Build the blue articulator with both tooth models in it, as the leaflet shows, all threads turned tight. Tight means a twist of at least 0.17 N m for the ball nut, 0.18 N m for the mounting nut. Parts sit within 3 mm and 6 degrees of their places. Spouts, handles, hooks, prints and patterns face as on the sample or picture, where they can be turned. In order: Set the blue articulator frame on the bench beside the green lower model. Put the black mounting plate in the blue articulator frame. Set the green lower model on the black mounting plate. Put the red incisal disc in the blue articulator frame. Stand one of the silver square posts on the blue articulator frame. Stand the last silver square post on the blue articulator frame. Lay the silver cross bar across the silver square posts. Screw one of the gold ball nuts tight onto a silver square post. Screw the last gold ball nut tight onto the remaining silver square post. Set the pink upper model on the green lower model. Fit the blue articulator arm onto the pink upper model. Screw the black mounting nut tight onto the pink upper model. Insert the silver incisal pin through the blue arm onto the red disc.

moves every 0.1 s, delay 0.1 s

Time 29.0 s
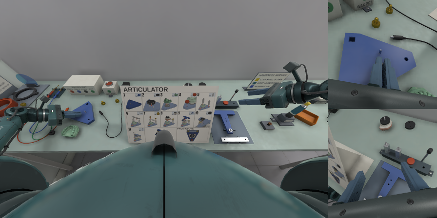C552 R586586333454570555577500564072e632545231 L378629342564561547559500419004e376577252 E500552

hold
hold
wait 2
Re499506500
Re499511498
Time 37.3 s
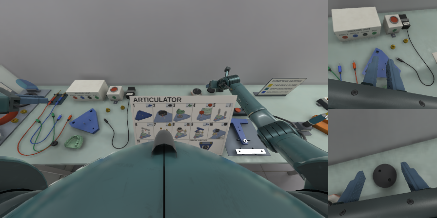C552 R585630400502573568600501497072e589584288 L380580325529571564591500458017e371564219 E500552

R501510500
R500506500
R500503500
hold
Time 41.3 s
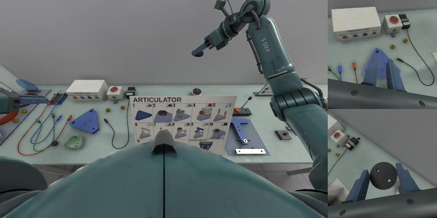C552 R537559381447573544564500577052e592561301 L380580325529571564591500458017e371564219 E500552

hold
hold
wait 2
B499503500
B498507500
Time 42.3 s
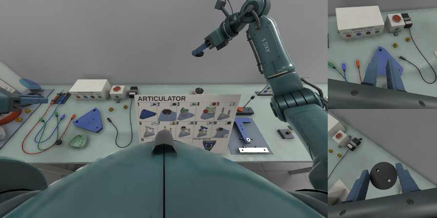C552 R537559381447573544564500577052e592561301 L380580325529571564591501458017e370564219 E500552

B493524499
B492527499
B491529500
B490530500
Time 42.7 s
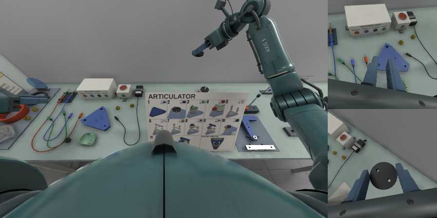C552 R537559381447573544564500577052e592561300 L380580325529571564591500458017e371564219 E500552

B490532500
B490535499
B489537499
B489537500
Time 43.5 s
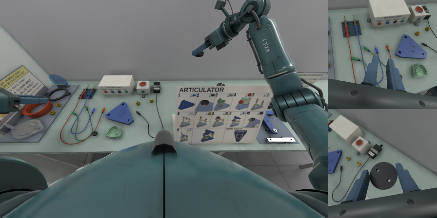C552 R537559381447573544564500577052e592561300 L380580325529571564591500458017e371564219 E500552

B488538500
B489537500
B489537500
B489535499
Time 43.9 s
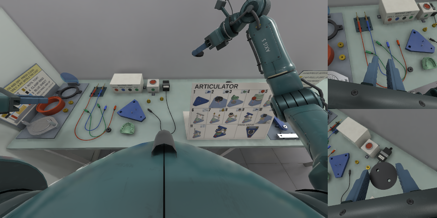C552 R537559381447573544564500577052e594561301 L381580325529571564591500458017e373564219 E500552

B490533499
B491531500
B491529500
B491527500
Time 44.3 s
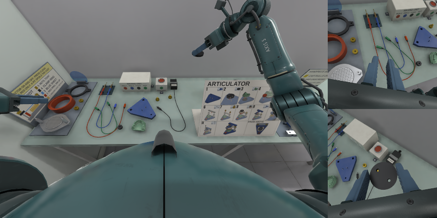C552 R537559381447573544564500577052e592561300 L380580325529571564591500458017e371564219 E500552

B493524499
B494520500
B495517500
B496514500
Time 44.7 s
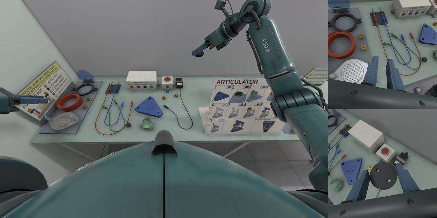C552 R537559381447573544564500577052e592561300 L380580325529571564591500458017e371564219 E500552

B497511500
B497507500
hold
hold
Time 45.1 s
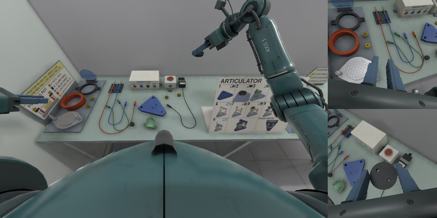C552 R537559381447573544564500577052e592561301 L381580325529571564591500458017e371564219 E500552

hold
hold
hold
hold
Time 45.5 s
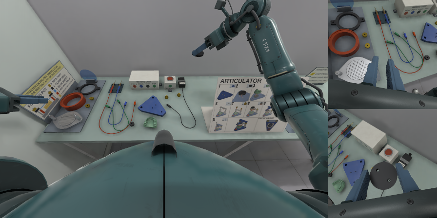C552 R537559381447573544564500577052e592561300 L380580325529571564591500458017e371564219 E500552

hold
R493499498500498500500
R484498496500496500500
R472499491500492500500
R463502487500489501500
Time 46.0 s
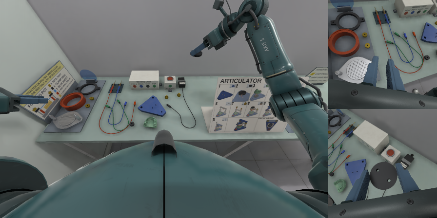C552 R533559380446573542561500579052e590561302 L380580325529571564591500458017e371564219 E500552

R457507483499487501500
R456513481499486500500
R457520480500485500500
R460526481500485501500
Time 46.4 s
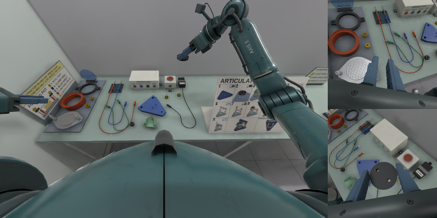C552 R514563373438573530544501590052e582564304 L380580325529571564591500458017e371564219 E500552

R463531483500485501500
R467535484500485500500e481518498
R470539485500485500500
R473541486500486500500
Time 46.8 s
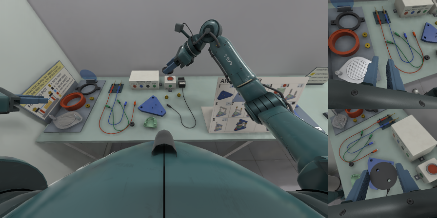C552 R499577366433573515522501597052e575572303 L380580325529571564591500458017e371564219 E500552

R477543488500486500500
R479546489500485500500
R482547490500485501500
R485546491501486501500
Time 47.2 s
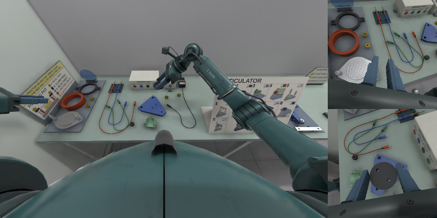C552 R488597360431573499500501600052e568577302 L380580325529571564591500458017e371564219 E500552

R488545492500486500500
R490540494500488500500
R493530496500491500500
R496520497501494500500
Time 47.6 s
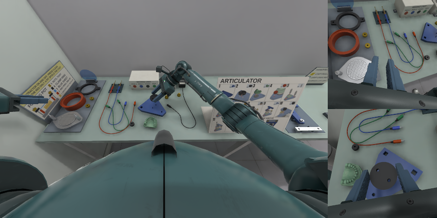C552 R483615357432572486481501598052e560579301 L380580325529571564591500458017e371564219 E500552

R499509499
hold
R500500500
hold
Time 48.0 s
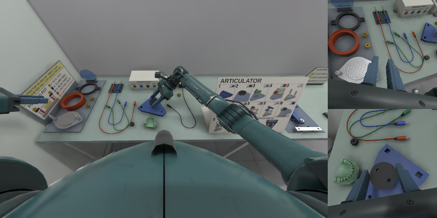C552 R483619357433572484477500597052e559580301 L380580325529571564591500458017e371564219 E500552

hold
R500503500
R500507501500500499500
R500512501
R500513501500501499500
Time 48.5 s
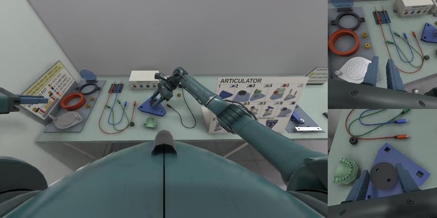C552 R483622357433573484477500597052e558580301 L380580325529571564591500458017e371564219 E500552

R500512500
R500509500
R499509500
R499509500
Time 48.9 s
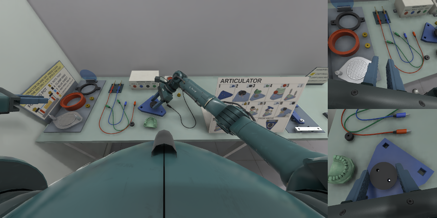C552 R483626357434573485478501598052e557581301 L380580325529571564591500458017e371564219 E500552

R500509500
R500508500
R500506500
R500504500
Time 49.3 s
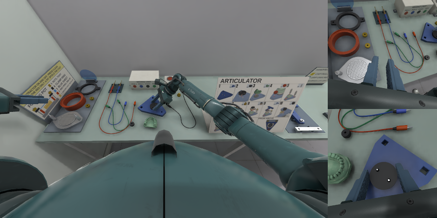C552 R483630357434573485478500598052e555581300 L380580325529571564591500458017e371564219 E500552

hold
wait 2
R500501500
R500500500500500501513
hold
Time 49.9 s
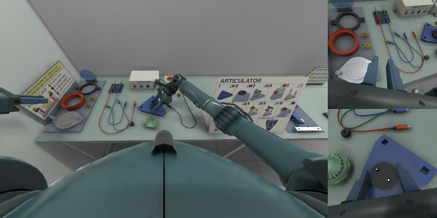C552 R483630357433573485478500598057e556581300 L380580325529571564591500458017e371564219 E500552

hold
hold
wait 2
R501497500
R501493500
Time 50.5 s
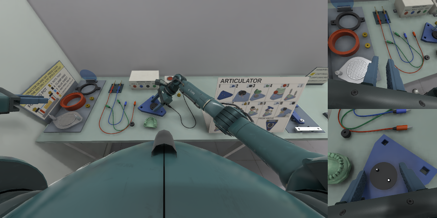C552 R483629357433573485478500598065e556581300 L380580325529571564591500458017e371564219 E500552

R500487497500502499500e506503498
R500482492500503498500e512507495
R502480484500506498500
R503482476500510497500
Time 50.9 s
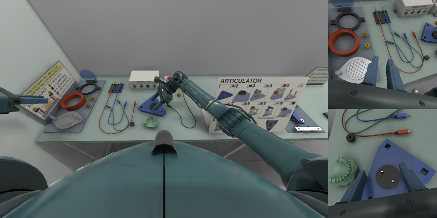C552 R483622354434574488483500599065e562584298 L380580325529571564591500458017e371564219 E500552

R504486465500513497500
R504490459500514497519
R504495460500514497500
R503499465500512497500e517514478
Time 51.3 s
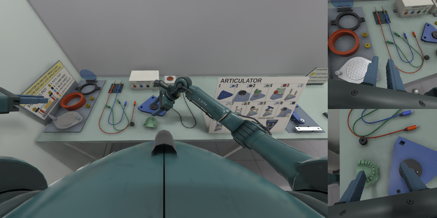C552 R485618338437578502504500600077e575591289 L380579325529571564591500458017e370564219 E500552

R502502473499509498500
R501503483499506499500
R501502492
hold
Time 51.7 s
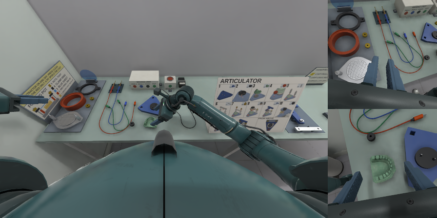C552 R485619330439579508514500599084e578595283 L380580325529571564591500458017e371564219 E500552

hold
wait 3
R499500500
hold
hold
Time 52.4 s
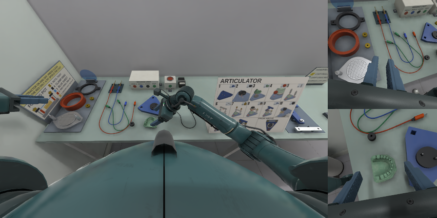C552 R485619330439579508513501599084e578595283 L380580325529571564591500458017e371564219 E500552

hold
Re505494505
Re513483514
Re517474519
Re517470520
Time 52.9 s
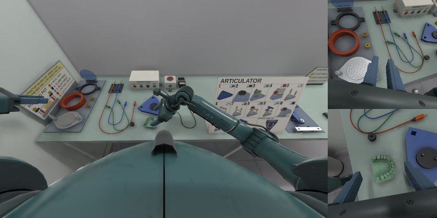C552 R485619330439579508513500599084e583588288 L380580325529571564591500458017e371564219 E500552

Re514469519
Re511469519
Re509468518
R500500499e506467517
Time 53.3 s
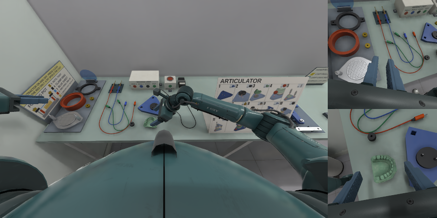C552 R485619330439579508514500599084e588575296 L380580325529571564591500458017e371564219 E500552

Re503466516
Re500466516
Re498466515
R500501500e496465514
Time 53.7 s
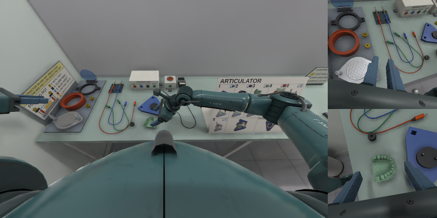C552 R485619330439579508514500599084e589560303 L380580325529571564591500458017e371564219 E500552

Re493465513
Re490465512
Re491469509
R500500500500500499500
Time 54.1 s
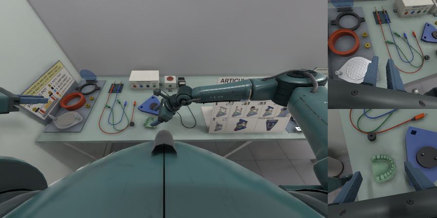C552 R485619330439579508513500599084e585545308 L380580325529571564591500458017e371564219 E500552

hold
hold
hold
R498503500
R495507500
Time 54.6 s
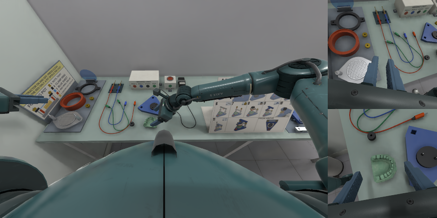C552 R485619330439579508514500599084e584544308 L380579325529571564591500458017e371564219 E500552

R491512501500499501500
R488517502e485509504
R488518501e484509504
R491517501
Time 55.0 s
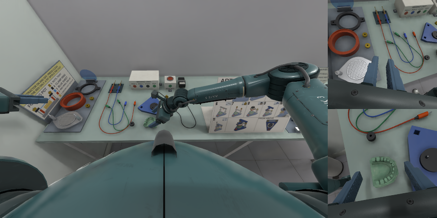C552 R481625330439579507513500599084e579548310 L380580325529571564591501458017e370564219 E500552

R495515500
R498513500
R500510500
R501505501
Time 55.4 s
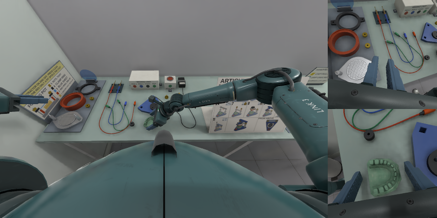C552 R479631330439579507513500599084e577552310 L380580325529571564591500458017e371564219 E500552

R500502500
R500501500
hold
R500500500500500500466
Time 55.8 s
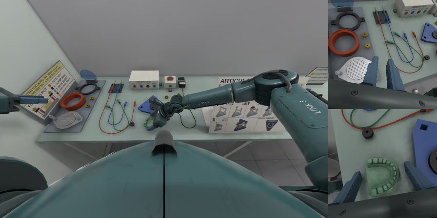C552 R479632331439579508513500599084e576553310 L380580325529571564591500458017e371564219 E500552

hold
hold
hold
hold
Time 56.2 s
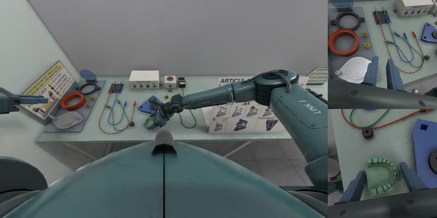C552 R479632331439579508513500599063e576553310 L380580325529571564591500458017e371564219 E500552

hold
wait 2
R500497500500501500500
R500493501500502500500
R500490503500505500500
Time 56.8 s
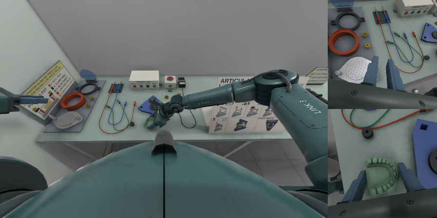C552 R479631330439579508514500599062e577552310 L380580325529571564591500458017e371564219 E500552

R501489504500509500500
R501490506500514500500
R500492508500518500500
R500494509500519500500
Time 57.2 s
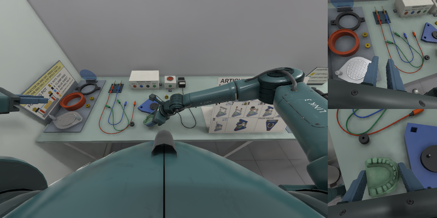C552 R479627332440579516526500597062e578551309 L380580325529571564591500458017e371564219 E500552

R501493510500519501500
R501493510500519501500
R502494511500520500500
R501495510500519500500
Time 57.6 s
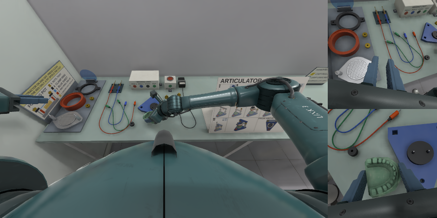C552 R480624337448578534555501583062e579560307 L380580325529571564591500458017e370564219 E500552

R501495510500519500500
R502495509500519500500e489506501
R502495509500519500500
R502495510500519500500
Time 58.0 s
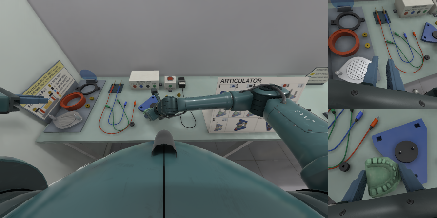C552 R481622341460579547577501564062e575563307 L380580325529571564591500458017e371564219 E500552

R502496509500519500500
R502495510500519500500
R502496509500519500500
R503496509500519500500
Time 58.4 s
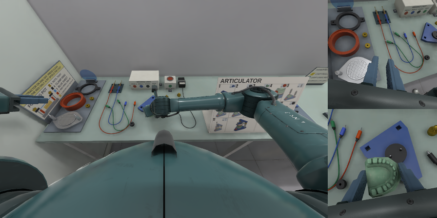C552 R482620345474579556592501540062e569566307 L380580325529571564591500458017e371564219 E500552

R503496509500519500500
R502496509500519500500
R502497508500518500500
R503497508500519500500e480496503
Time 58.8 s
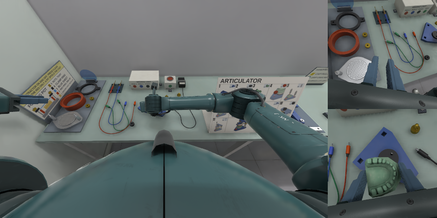C552 R483619349491579561599502512062e561568307 L380580325529571564591500458017e371564219 E500552

R503496508500519499500e479488506
R503496508500518499500e479490504
R503497508500519500500e479491503
R503498508500519500500e478490502
